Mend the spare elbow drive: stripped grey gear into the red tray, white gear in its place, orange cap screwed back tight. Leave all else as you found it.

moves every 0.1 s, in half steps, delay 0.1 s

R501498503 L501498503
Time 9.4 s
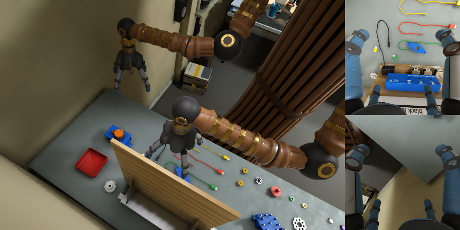C556 R462697437499600492417503556195t500390679i609500679m500609679r391500679e560612407 L517687336499600502595501531195t500610679i610500679m500390679r390500679e617633307

Re498514513
Re506536528
Re510546538
Re510546543
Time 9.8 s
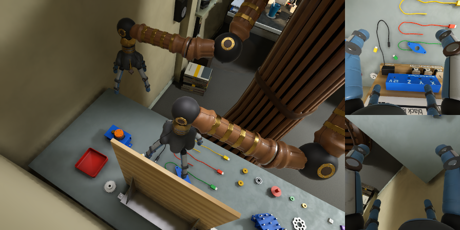C556 R461697437499600493417503556195t500390679i609500679m500609679r391500679e562619411 L516687336499600502595501531195t500610679i610500679m500390679r390500679e617633307

Re506546546
Re506544547
Re504538546
Re501534547
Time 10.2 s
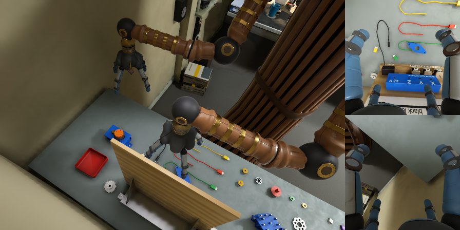C556 R461697437499600493417503556195t500390679i609500679m500609679r391500679e565629421 L516687336499600502595501531195t500610679i610500679m500390679r390500679e617633307

Re501532547
Re499530547
Re497528546
Re496524545
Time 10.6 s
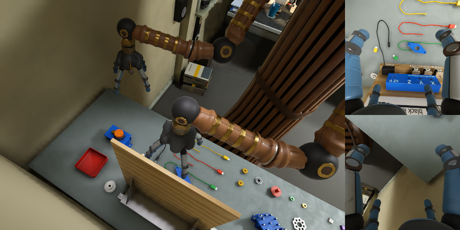C556 R462697437499600493417503556195t500390679i609500679m500609679r391500679e566635429 L516687336499600502595501531195t500610679i610500679m500390679r390500679e617633307

Re494520544
Re494518544
Re492516543
Re493514541
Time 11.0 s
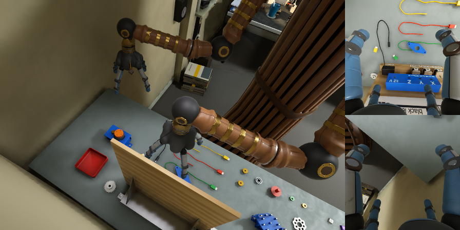C556 R462697437499600493417503556195t500390679i609500679m500609679r391500679e566640439 L516687336499600502595501531195t500610679i610500679m500390679r390500679e617633307

Re492512538
Re491510536
Re491508536
Re489506535
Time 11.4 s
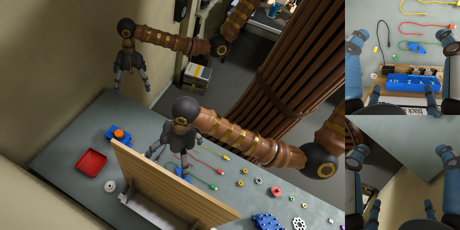C556 R462697437499600493417503556195t500390679i609500679m500609679r391500679e566644450 L516687336499600502595501531195t500610679i610500679m500390679r390500679e617633307

Re490504533
Re491504527
R501498503
hold
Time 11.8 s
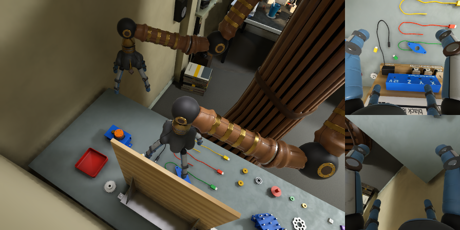C556 R462697438499600493417503556195t500390679i609500679m500609679r391500679e565645455 L516687336499600502595501531195t500610679i610500679m500390679r390500679e617633307

hold
R503496504 L503496504499502502500t500499500i499500500m500501500r501500500
R506484510498498504500t500506500i494500500m500494500r506500500 L501478512502510505500t500494500i494500500m500506500r506500500
R511470519494496508500t500512500i489500500m500489500r511500500 L496458522504520511500t500488500i488500500m500512500r512500500
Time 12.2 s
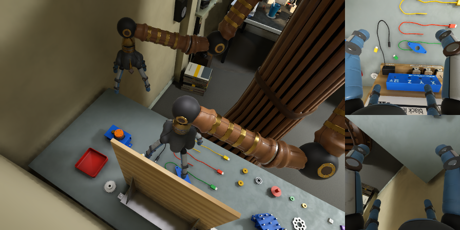C556 R462697438498600492417503556195t500391679i609500679m500609679r391500679e565646456 L516686337498600502596501529195t500609679i609500679m500391679r391500679e617633307

R514454529492496512500t500511500i489500500m500489500r511500500 L492438534504532520500t500489500i488500500m500512500r512500500
R516442535488494514500t500508500i489500500m500489500r511500500 L490424542505544527500t500492500i489500500m500511500r511500500
R518434540486490520500t500505500i489500500m500489500r511500500 L489418544505552531500t500495500i489500500m500511500r511500500e516484472
R520428546483488525500t500505500i489500500m500489500r511500500 L489420544503554535500t500495500i489500500m500511500r511500500e519482471
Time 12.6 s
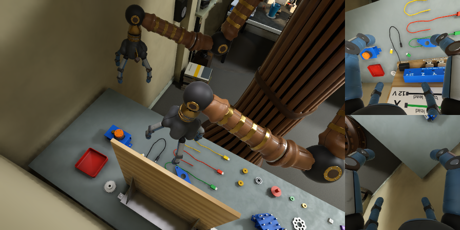C556 R465684445486598483414497551168t500405679i593500679m500593679r407500679e573650462 L513669346480598509598520496167t500595679i592500679m500408679r408500679e620631302

R520424546481488529500t500506500i489500500m500489500r511500500 L489424544499554538500t500494500i489500500m500511500r511500500e524488474
R520424546483488530500t500507500i489500500m500489500r511500500 L489428544497554541500t500492500i489500500m500511500r511500500e525490477
R520426546482488531500t500508500i489500500m500489500r511500500 L488434543493554541500t500492500i489500500m500511500r511500500
R520426546481488533500t500508500i489500500m500489500r511500500 L487438545490552542500t500491500i488500500m500512500r512500500
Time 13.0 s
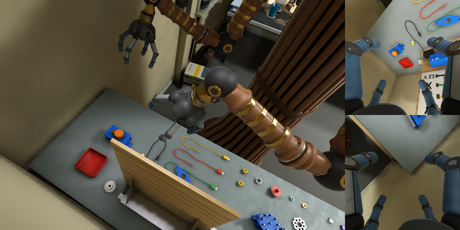C556 R468667454467589469412482544146t500414679i579500679m500579679r421500679e583655471 L510653355458589519578546457144t500586679i578500679m500422679r422500679e626628296

R519426547483486534500t500509500i489500500m500489500r511500500 L487440549488550543500t500491500i488500500m500512500r512500500
R519426547483486534500t500509500i489500500m500489500r511500500 L488444552482548545500t500491500i488500500m500512500r512500500
R520426546485488535500t500509500i488500500m500488500r512500500 L484450555478546545500t500491500i488500500m500512500r512500500
R520426546488490534500t500509500i488500500m500488500r512500500 L481456560476546544500t500491500i488500500m500512500r512500500
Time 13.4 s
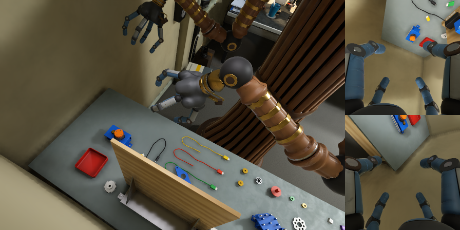C556 R472652462451576457414467539124t500424679i567500679m500567679r433500679e590657477 L506642365442577527543557430122t500576679i566500679m500434679r434500679e628626294

R520426546488490532500t500510500i495500500m500495500r505500500 L481462566473544545500t500489500i488500500m500512500r512500500
R517424546490490529500t500511500i494500500m500494500r506500500 L480464568471540546500t500488500i488500500m500512500r512500500
R518424545495490524500t500512500 L479460570467538544500t500488500i494500500m500506500r506500500
R518424545500490518500t500502499i494500499m500494499r506500499 L477454569464538540500t500487500i494500500m500506500r506500500
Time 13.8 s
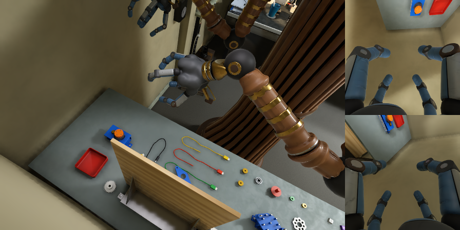C556 R475635472439561449421450535102t500437679i558500679m500558679r442500679e596658482 L501633380428561533498546411094t500562679i551500679m500448679r448500679e626623291

R516424544505490513500t500510498i482500496m500482496r518500496 L476446571457538532500t500487500
R515424541506492510500t500505500i499500500m500499500r501500500 L476438571453538528500t500494498i488500497m500512497r512500497
R514432538506494505500t500509499i492500498m500492498r508500498 L475434568454534524500t500498500i499500500m500501500r501500500
R514440534505494503500t500500501i508500502m500508502r492500502 L480436564459530520500t500499500
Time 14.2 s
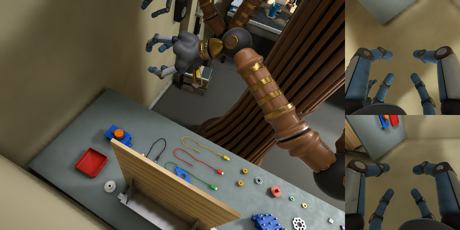C556 R479617481437557447424441528083t500446678i549500678m500549678r451500678e581655480 L494619397424555535461506408072t500549678i543500678m500457678r457500678e602604287

R512452526505496503500i506500501m500506501r494500501e446484514 L487448549471522514500
R507468517506498501500e476492535 L494466530484514510500t500498500
R508478511504500500500e489496539 L499474520490508506500
R509478509504500502500t500499500e492496538 L500476518491508505500
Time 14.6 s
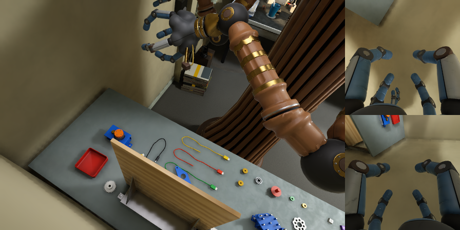C556 R481609486437558448424439524089t500445679i555500679m500555679r445500679e574653486 L492610406424555536450487414075t500547679i547500679m500453679r453500679e589592289

R507480508504500500500e493496541 L496478516489508504500
R505480507506500501500e495492542 L494480517489506504500
R505482509506500501500e495492542 L495480515489504504500
R507482508504500500500e495492542 L496480516490504502500
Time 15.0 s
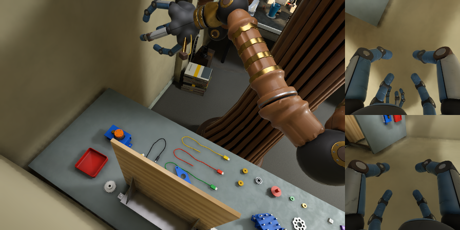C556 R482606488437561451424438521090t500445679i555500679m500555679r445500679e573651495 L490606410425556535446479418075t500547679i547500679m500453679r453500679e582585290

R506488505503500499500e495494529 L500486509
hold
L504498497500500500500
hold
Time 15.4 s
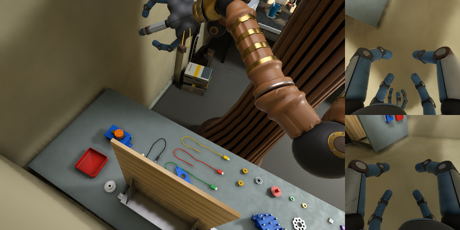C556 R482605489437562452424438520091t500445679i555500679m500555679r445500679e573651499 L490604411425557534446476419075t500547679i547500679m500453679r453500679e580582291

hold
hold
R504498500 L505498498
R507496499 L507498499
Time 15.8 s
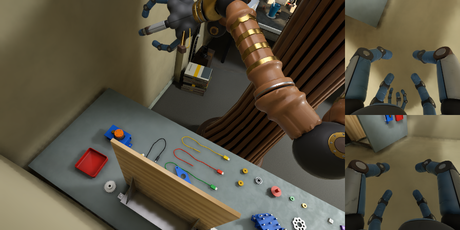C556 R482604489437562452424438520091t500445679i555500679m500555679r445500679e573651499 L490604411425557534446476419075t500547679i547500679m500453679r453500679e580582291

hold
hold
hold
B501499504
B505496515
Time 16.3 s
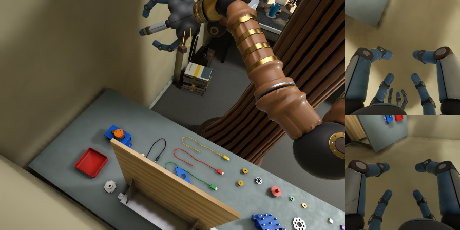C556 R482604489437562452424438520091t500445679i555500679m500555679r445500679e572651498 L490604411425557534446476419075t500547679i547500679m500453679r453500679e580582291

B510493532
B514490548
L498502495 B517487558
R500498496502500501500 B519486563
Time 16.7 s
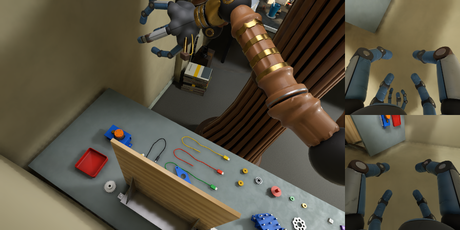C556 R471604471443561445422438512091t500445679i555500679m500555679r445500679e557651489 L488604394422557525455476414075t500547679i547500679m500453679r453500679e593582285

B519487562
B517488555
R509496502 B513491543
B508494527
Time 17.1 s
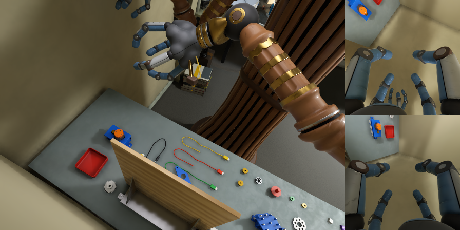C556 R457604440454562436422438497091t500445679i555500679m500555679r445500679e540651475 L487605368418557511471477407075t500547679i547500679m500453679r453500679e610582279

hold
hold
hold
hold
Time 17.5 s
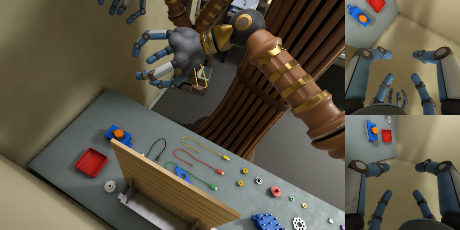C556 R456604435455562435422438495091t500445679i555500679m500555679r445500679e539651473 L488604364418557509474476406075t500547679i547500679m500453679r453500679e612582279

hold
hold
R503500500 L503502500
R504506501e499508499 L504506501e500508500
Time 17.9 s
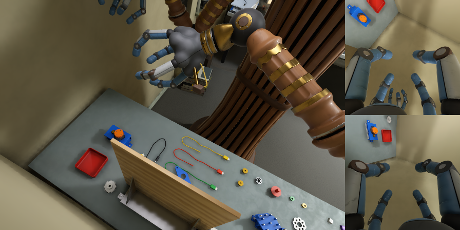C556 R456604435455562435422438495091t500445679i555500679m500555679r445500679e539651473 L488604364418557509474476406075t500547679i547500679m500453679r453500679e612582279

R506514503e499516499 L507512501e500516500
R506520500e496524499 L506520500e501524499
R503526500e496530499 L503528500e500530500
R503534500e499536499 L503536500e500538500
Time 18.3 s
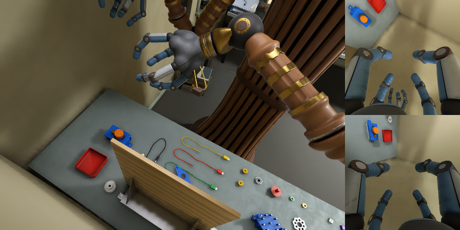C556 R456608435455561435422438495091t500445679i555500679m500555679r445500679e539654473 L489608364418557509474476406075t500547679i547500679m500453679r453500679e611586279

R503542500e501540499 L503542500e501542501
R503548500e507544499 L503546500e503546500
R504546499e507544499 L503546500e503546500
R506542500e503542497 L506544500e503544500
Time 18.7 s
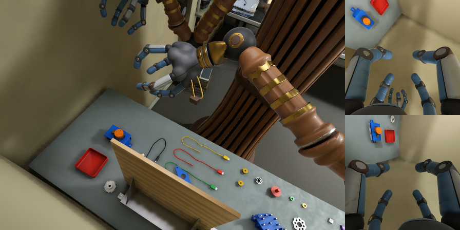C556 R456617435455561435422438495091t500445679i555500679m500555679r445500679e540663473 L488617364418557509474476406075t500547679i547500679m500453679r453500679e612595279

R504538501e499540499 L506540500e501542499
R503536500e496540499 L503536500e500540500
R503538500e496540499 L503536500e500540500
R503540500e499540499 L503540500e500542500
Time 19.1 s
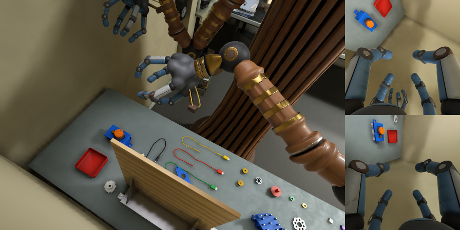C556 R456627435455561435422438495091t500445679i555500679m500555679r445500679e541672473 L489627364418557509474476406075t500547679i547500679m500453679r453500679e612604279

R503540500e501540499 L503542500e500542500
R503538500e499538499 L503538500e500540500
R504536501e496538499 L503536500e500538500
R504538501e499540499 L503538500e500540500
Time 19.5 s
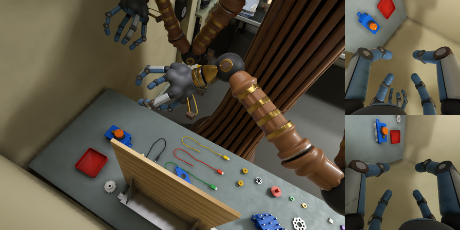C556 R456636435455561435422438495091t500445679i555500679m500555679r445500679e541681473 L488636364418557509474476406075t500547679i547500679m500453679r453500679e612614279

R503538500e499540499 L504538501e500540500
R503536500e496538499 L504536501e500540500
R503534500e496538499 L503536500e500538500
R504536499e497538500 L503536500e500538500
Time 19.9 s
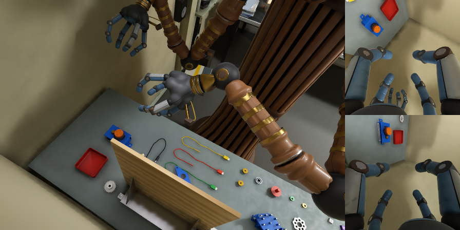C556 R456645435455561435422438495091t500445679i555500679m500555679r445500679e541690473 L488645364418557509474476406075t500547679i547500679m500453679r453500679e612622279

R504540499e500540500 L503540500e501540499
R503538500e499540499 L503540500e501540499
R503536500e496538499 L504536499e501540499
R503538500e499540499 L504538499e500542500
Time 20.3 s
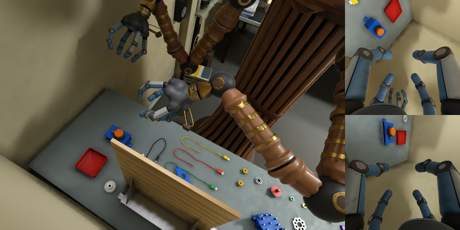C556 R456655435455561435422438495091t500445679i555500679m500555679r445500679e541701473 L488655364418557509474476406075t500547679i547500679m500453679r453500679e612633279

R503540500e501542499 L503542500e500542500
R503538500e499540499 L503538500e500540500
R503538500e499540499 L503536500e500540500
R503538500e499540499 L503538500e500540500
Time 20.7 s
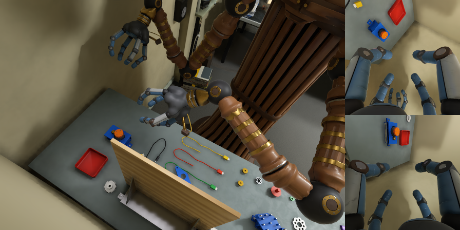C556 R456663435455561435422438495091t500445679i555500679m500555679r445500679e541708473 L488663364418557509474476406075t500547679i547500679m500453679r453500679e612640279

R504538501e499540499 L504538501e500540500
R504538501e499540499 L504540501e500540500
R503538500e499540499 L503540500e500542500
R503538500e499540499 L503538500e500540500
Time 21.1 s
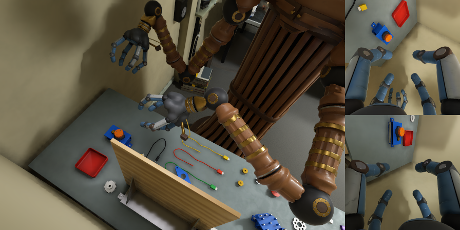C556 R456672436455561435422438495091t500445679i555500679m500555679r445500679e541717473 L489672364418557509474476406075t500547679i547500679m500453679r453500679e612649279

R503538500e499540499 L503538500e500540500
R503536500e497540500 L503536500e500540500
R503536500e496540499 L503536500e500540500
R503534500e493538499 L503536500e499538499
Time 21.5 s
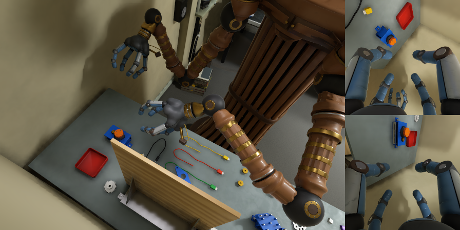C556 R456680435455561435422438495091t500445679i555500679m500555679r445500679e541726473 L489680364418557509474476406075t500547679i547500679m500453679r453500679e612658279

R503530500e489536500 L503530500e499534499
R503522500e489528500 L503522500e499526499
R503514500e496518499 L503514500e499518499
R503506500e499508499 L503506500
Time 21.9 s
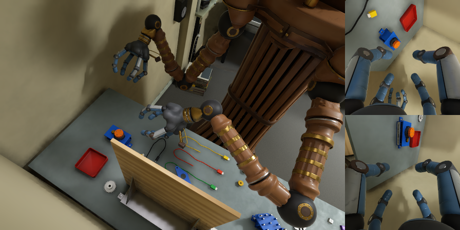C556 R456688435455561435422438495091t500445679i555500679m500555679r445500679e539735473 L488688364418557509474476406075t500547679i547500679m500453679r453500679e611666279

hold
hold
hold
L483506503493506490500
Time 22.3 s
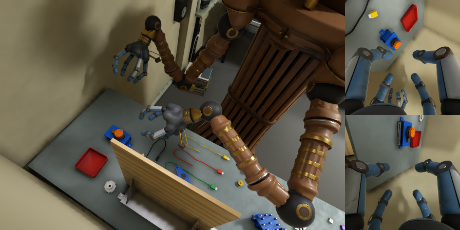C556 R456688435455561435422438495091t500445679i555500679m500555679r445500679e539735473 L489688364418557509474476406075t500547679i547500679m500453679r453500679e611666279

L462512507482512479500
L451512510474520469500
L445512510472524460500
L446508509472528458500
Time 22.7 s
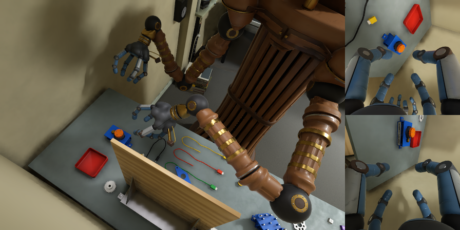C556 R456688435455562435422438495091t500445679i555500679m500555679r445500679e539735473 L480692365431572508459469414075t500547679i547500679m500453679r453500679e600653281

L451508510473530459500
L453508507476532459500
L455508509479532459500
L455510509483532460500
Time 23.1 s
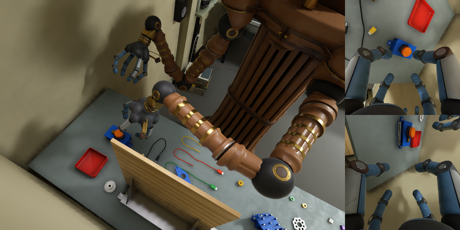C556 R456688435455561435422438495091t500445679i555500679m500555679r445500679e539735473 L469695367458591504431471434075t500547679i547500679m500453679r453500679e579633293

L455512509486534463500
L456510507489532466500
L459510507490528470500
L460512506493526476500
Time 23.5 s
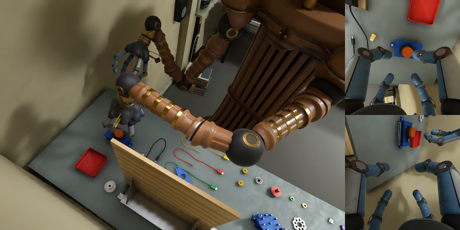C556 R456688435455562435422438495091t500445679i555500679m500555679r445500679e539735473 L459698369486599502411489456075t500547679i547500679m500453679r453500679e562628313

L459518507496524482500
L460522506496522487500
L472526503
L486524500
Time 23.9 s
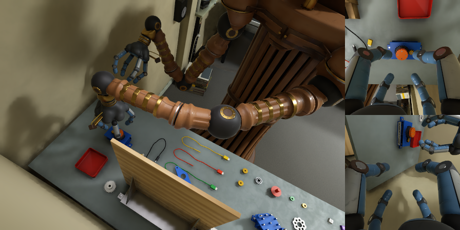C556 R456688436455562435422438495091t500445679i555500679m500555679r445500679e539735473 L451702371501600501404501473075t500547679i547500679m500453679r453500679e551630336

L494514497497500503500
hold
hold
hold
